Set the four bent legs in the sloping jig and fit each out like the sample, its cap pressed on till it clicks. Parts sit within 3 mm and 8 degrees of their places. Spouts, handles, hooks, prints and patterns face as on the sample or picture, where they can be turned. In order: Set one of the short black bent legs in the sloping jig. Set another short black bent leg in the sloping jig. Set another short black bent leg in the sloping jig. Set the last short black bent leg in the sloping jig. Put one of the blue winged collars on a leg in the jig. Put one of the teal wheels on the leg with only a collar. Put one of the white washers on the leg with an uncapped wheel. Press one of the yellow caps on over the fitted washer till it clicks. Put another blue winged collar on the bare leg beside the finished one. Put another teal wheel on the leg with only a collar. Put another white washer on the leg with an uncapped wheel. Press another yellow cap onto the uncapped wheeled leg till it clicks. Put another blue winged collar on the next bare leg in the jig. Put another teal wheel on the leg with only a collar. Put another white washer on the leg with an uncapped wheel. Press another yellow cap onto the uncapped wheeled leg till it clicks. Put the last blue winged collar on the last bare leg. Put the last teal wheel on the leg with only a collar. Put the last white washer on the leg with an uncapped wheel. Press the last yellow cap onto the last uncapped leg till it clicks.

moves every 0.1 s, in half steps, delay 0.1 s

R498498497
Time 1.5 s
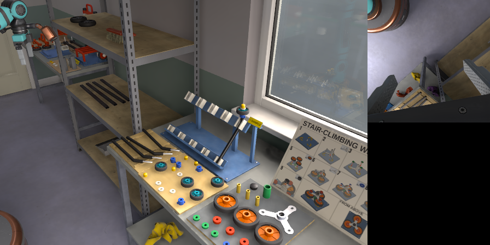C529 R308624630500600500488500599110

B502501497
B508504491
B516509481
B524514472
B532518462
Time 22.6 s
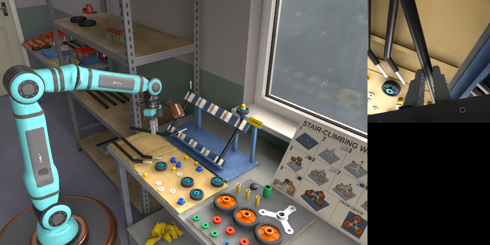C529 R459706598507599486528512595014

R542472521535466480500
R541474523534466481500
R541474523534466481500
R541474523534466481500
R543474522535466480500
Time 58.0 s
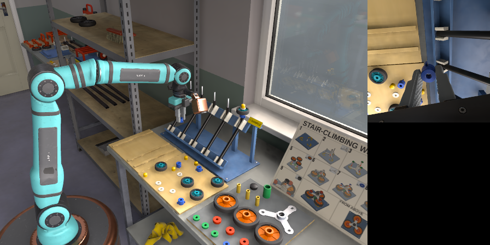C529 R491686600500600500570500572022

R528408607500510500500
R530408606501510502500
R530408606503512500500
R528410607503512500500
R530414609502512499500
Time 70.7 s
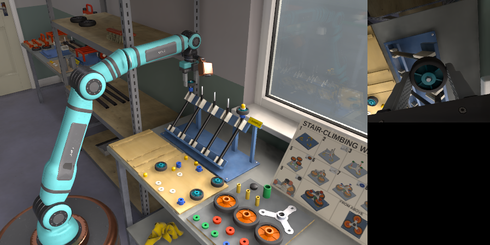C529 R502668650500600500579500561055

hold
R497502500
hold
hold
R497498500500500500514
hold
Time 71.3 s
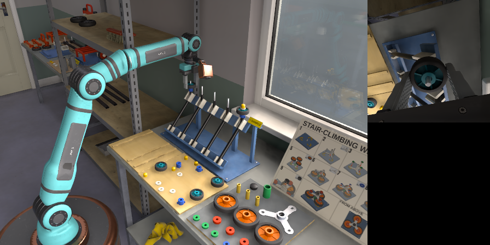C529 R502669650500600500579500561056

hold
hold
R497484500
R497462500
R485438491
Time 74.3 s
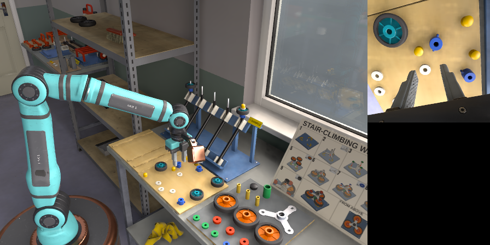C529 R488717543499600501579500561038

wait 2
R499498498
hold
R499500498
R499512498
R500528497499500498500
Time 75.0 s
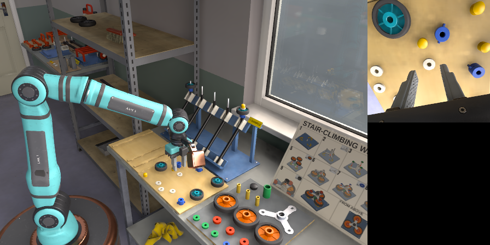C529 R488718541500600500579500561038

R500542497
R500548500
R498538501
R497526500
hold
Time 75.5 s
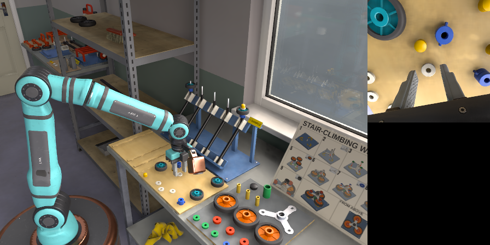C529 R488727541500600500579500561038

hold
hold
R497498500500500500474
hold
hold
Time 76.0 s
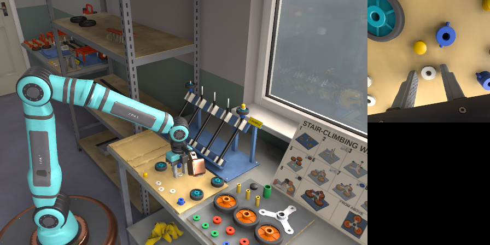C529 R488727541500600500579500561023

hold
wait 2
R498474501
R499448506
R502418532
R507404561
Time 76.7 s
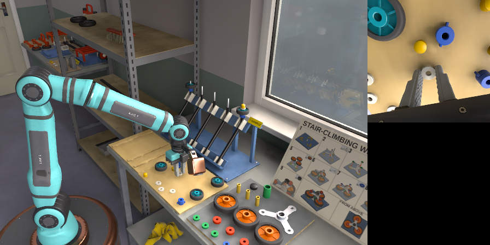C529 R489723541500600500579500561022

R512404593
R514410611
R515414623
R515416626
R516416627
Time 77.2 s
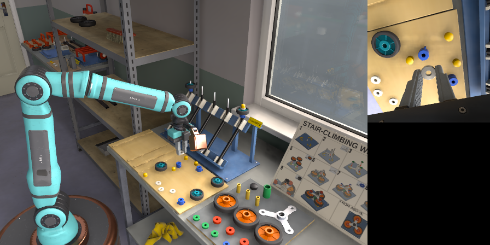C529 R491705560500600499579500561022

R516418627
R516420627
R516420627
R515418626
R515418626
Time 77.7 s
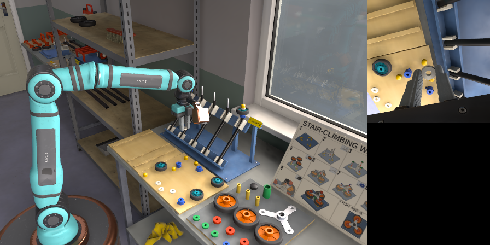C529 R495689586500600499579500561022

R515418626
R515418626
R516418627
R516420627
R516420627
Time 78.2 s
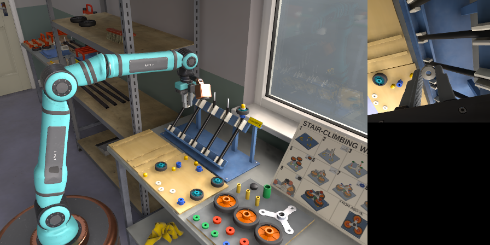C529 R498673611500600499579500561022

R516424627
R517432632
R518446633
R515464620
R513480597
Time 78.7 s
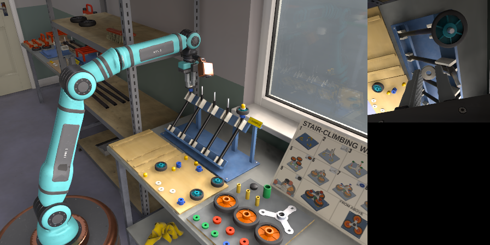C529 R502659638500600499579500561022

R504490560
R502494529
hold
hold
hold
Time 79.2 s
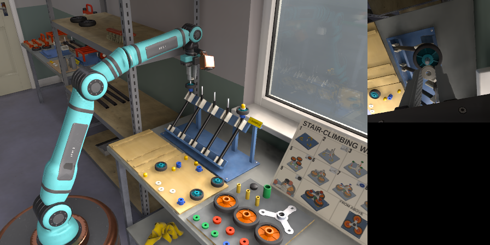C529 R504658648500600500579500561022

R490504510
R484510515
R482516516
R489520509
R496522501
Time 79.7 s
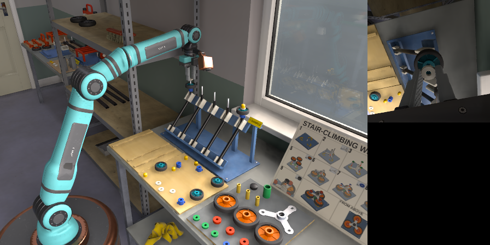C529 R502660650500600500579500561022

R499524498
R499520498
R499514498
hold
hold
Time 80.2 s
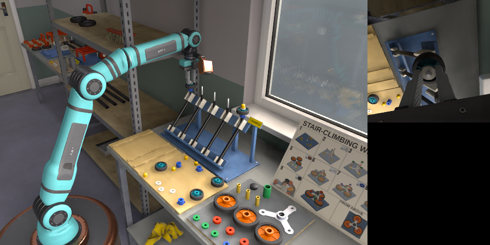C529 R502664650500600500579500561022

hold
R497498500500500500514
hold
hold
hold
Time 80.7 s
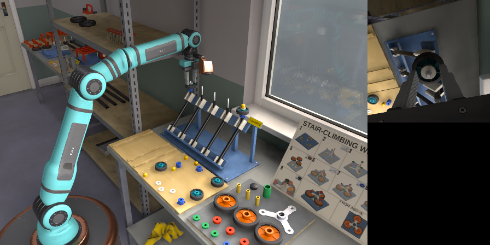C529 R502665650500600500579500561036

R496492501
R494472499
R489452493
R466454466
R441476434500500500495
R437518404
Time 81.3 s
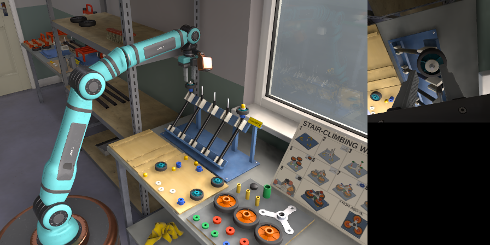C529 R499659646500600500579500561036

R454552389
R478580385
R493592384
R497594383
R500594383
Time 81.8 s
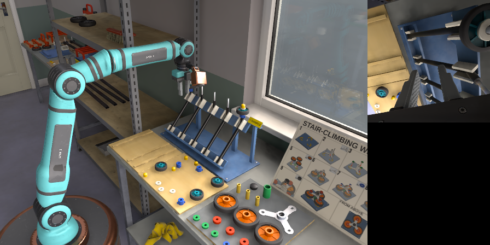C529 R493673623500600500579500561031

R500596383
R500596383
R500596383
R500594383
R500596383
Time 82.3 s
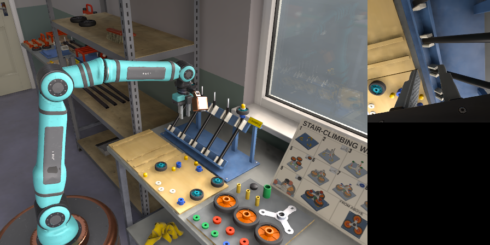C529 R494693599500600500579500561031

R501596385
R500594383
R501592388
R499580402
R499564422
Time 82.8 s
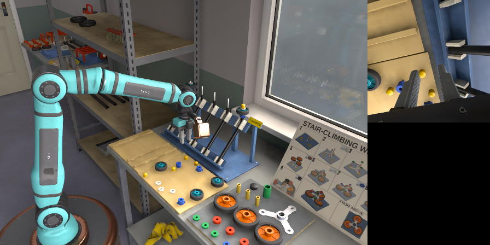C529 R495713577499600500579500561031

R497538451
R499518476
hold
hold
hold
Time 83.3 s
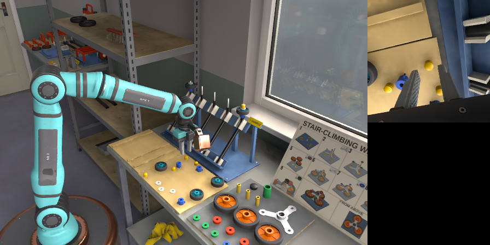C529 R495718570500600500579500561031

R499512498
R498526497
R498542497
R499546498
R499536498
R497524500
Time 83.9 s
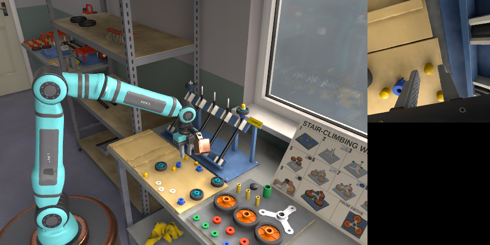C529 R495725570500600500579500561031

R497510500
hold
hold
R497498500502500499469
hold
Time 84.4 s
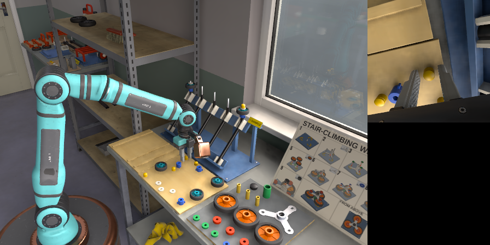C529 R495727570500600500579500561031

R497496500
hold
hold
hold
R498474501
R499446506
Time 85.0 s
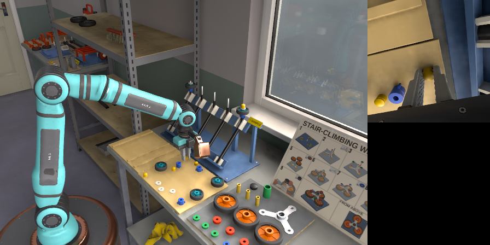C529 R495727570500600500579500561016

R501414527
R502396552
R506390579
R508390598
R508394608
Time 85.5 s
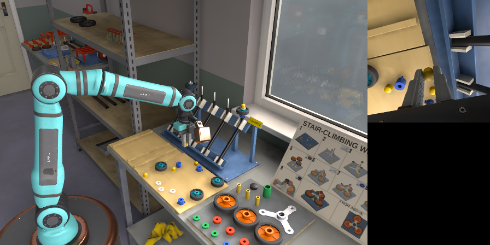C529 R496708580500600500579500561016

R509396612
R509398612
R508396611
R508396611
R508396611
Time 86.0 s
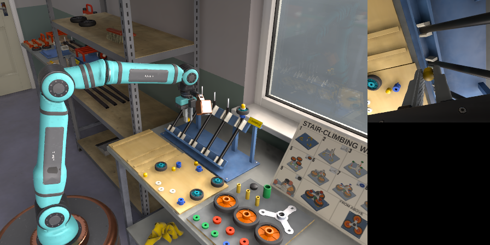C529 R499687603500600500579500561016

R509398612
R509398612
R511400614
R509402615
R511414621
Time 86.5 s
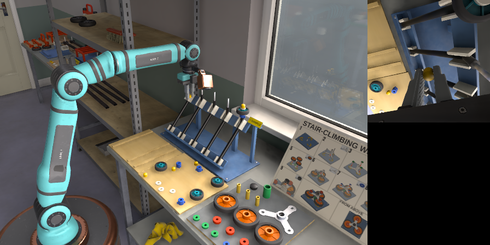C529 R501667626500600500579500561016

R510430627
R510454617
R507472596
R504486560
R501494530
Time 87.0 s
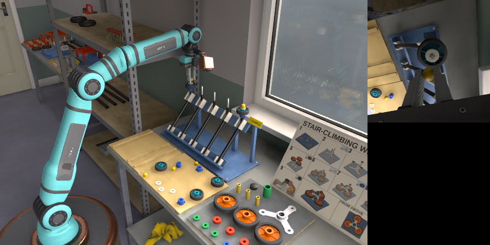C529 R503658647500600500579500561016

R499498508500500500500
R497498502
hold
hold
R492504506
